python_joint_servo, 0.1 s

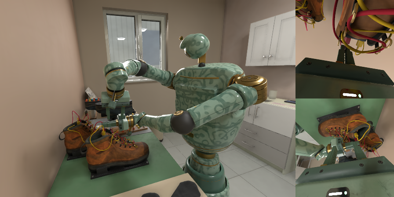R joints 120 -5 -115 54 -119 131 -75, 557 -70 1072, -4 -43 -90, 98 -20 5, 50. L joints 77 -13 -101 70 5 -91 -50, 594 -178 995, 98 -20 1, 20 98 -1, 4. Torso joints 298. Base. Camera 710 511 1280, -47 -85 -22, -87 49 -3
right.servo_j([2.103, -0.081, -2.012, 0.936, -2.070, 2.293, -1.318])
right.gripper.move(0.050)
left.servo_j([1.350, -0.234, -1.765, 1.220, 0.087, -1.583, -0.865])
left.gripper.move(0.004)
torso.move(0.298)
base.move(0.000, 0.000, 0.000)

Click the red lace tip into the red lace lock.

right.servo_j([2.105, -0.079, -2.011, 0.939, -2.070, 2.294, -1.317])
left.servo_j([1.366, -0.234, -1.772, 1.233, 0.127, -1.591, -0.865])
left.gripper.move(0.000)
